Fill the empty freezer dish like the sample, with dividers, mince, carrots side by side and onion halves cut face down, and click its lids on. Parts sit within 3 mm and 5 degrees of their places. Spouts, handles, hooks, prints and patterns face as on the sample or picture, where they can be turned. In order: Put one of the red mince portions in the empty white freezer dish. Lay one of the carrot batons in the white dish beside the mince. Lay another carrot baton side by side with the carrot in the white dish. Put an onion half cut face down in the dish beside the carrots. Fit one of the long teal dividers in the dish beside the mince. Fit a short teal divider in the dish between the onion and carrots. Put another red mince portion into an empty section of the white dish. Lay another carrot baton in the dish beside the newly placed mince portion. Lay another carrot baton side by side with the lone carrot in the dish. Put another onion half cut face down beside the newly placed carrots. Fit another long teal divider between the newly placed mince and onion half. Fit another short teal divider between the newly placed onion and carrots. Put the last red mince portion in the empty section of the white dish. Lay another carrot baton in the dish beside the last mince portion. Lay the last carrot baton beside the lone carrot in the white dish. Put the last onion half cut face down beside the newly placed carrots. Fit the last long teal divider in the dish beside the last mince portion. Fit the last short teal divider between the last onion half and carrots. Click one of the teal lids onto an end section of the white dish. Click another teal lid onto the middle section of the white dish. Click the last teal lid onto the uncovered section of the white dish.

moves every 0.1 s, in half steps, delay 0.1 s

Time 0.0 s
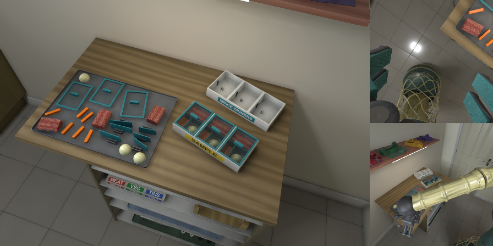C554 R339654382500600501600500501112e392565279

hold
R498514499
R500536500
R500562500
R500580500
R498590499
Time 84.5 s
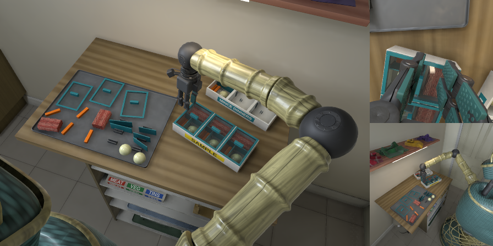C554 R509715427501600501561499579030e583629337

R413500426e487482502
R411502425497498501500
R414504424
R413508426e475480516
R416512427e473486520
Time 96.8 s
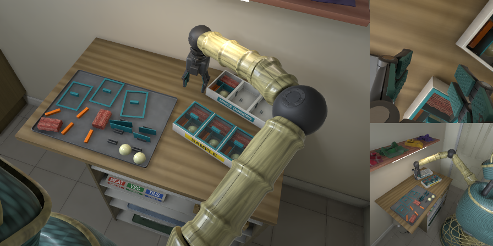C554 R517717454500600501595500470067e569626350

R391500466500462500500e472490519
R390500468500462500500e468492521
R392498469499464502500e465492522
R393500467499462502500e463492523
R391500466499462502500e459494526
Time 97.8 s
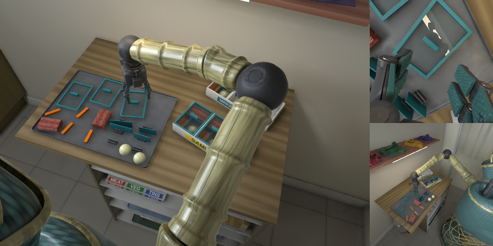C554 R459716435500600500592499540067e548621362

R393500467500462500500e443504530
R393500467500462500500e438504530
R393500467499462502500e435504528
R393500467499464502500e433506527
R392498469501464503500e430508528
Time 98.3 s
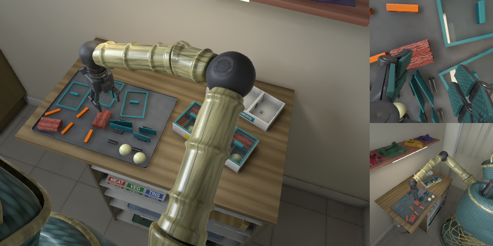C554 R430716426500600500572500570067e530622370

R391500466502462501500e427510526
R391502466500462500500e422512526
R391504466499462502500e421514523
R390506468499462502500e418516522
R395512466500462500500e419522520
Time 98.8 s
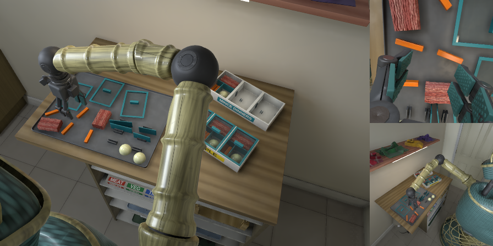C554 R403717418500600500547500588067e510624377

R407518470502462501500e427524517
R419522474501464503500e435526515
R439524483501472503500e450524512
R459524487499482502500e466520509
R479514493500490500500e484512505
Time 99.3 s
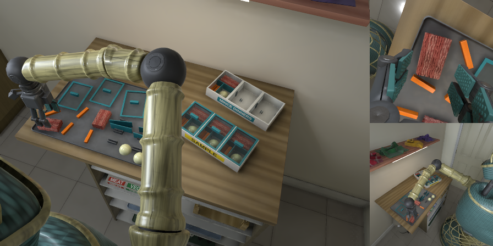C554 R379722411500600500514500599067e491630381

R492504498
hold
hold
R503500499
hold
R499508502500500500496
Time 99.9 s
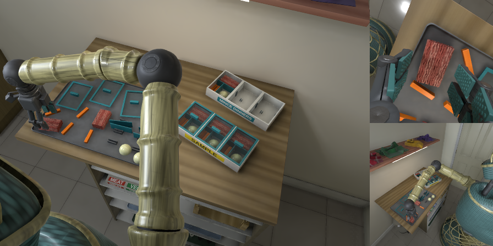C554 R377724410500600500511500599067e488632382

R496522507500502500500
R498534508
R500540504e498524508
R500534500
R500522500
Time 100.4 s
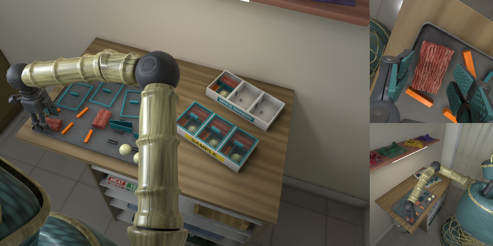C554 R377730411500600500512500599063e487635383

R500510500
hold
hold
R500500500500500500492
hold
hold
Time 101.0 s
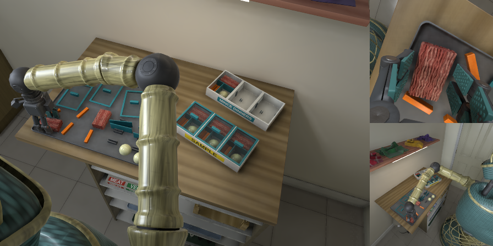C554 R377733412500600500512500599063e486637383

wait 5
R501500498
hold
hold
hold
R501500503500510500500
R502500505500520500500
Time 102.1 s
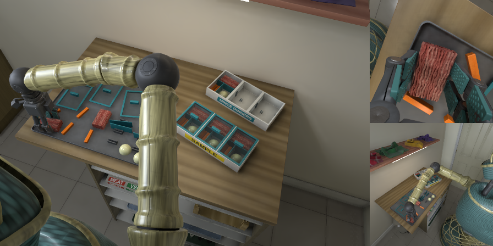C554 R377733411500600500513500599055e486637383

R502498505500522500500
R500500504500522500500e500500500
hold
R500504500500504500500
R500510500
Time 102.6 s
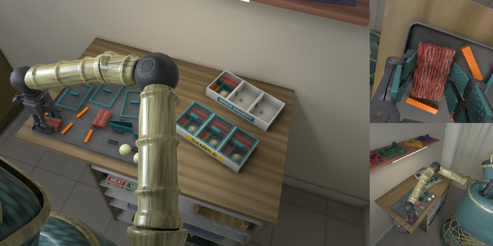C554 R377733413500600500529500596055e486636383

R500514500
R500510500
hold
hold
hold
R500500500500500500493
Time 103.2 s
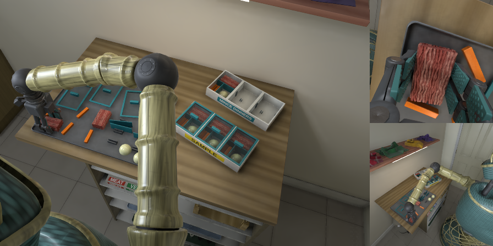C554 R377736413500600500529500596055e486637383

hold
hold
hold
hold
R500502500
hold
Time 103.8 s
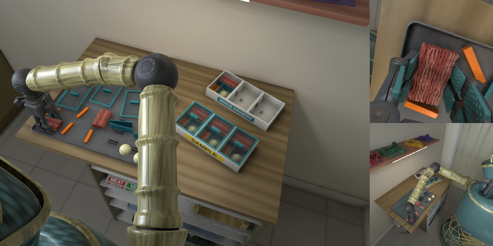C554 R377736413500600500529500596048e486637383

hold
R500478500
R504456500
R524440506e531470489
R550440513e553474490
R579462522e574480490
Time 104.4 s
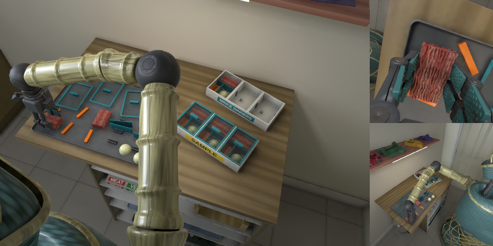C554 R379728413500600500529500596048e488633382

R598484528e587490490
R603496528e590498489
R603498528500500500500e587498486
R605500529e586500483
R606498530e586502480
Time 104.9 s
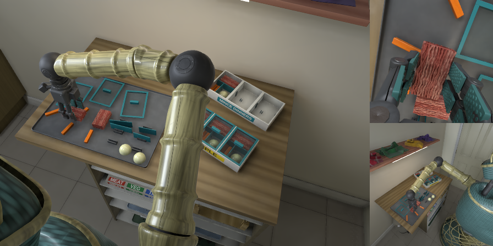C554 R404723420500600500529500596048e511630379

R606498530e585502478
R606498530e581504476
R607500529e580506475
R606500528e576506473
R606500530e573506471
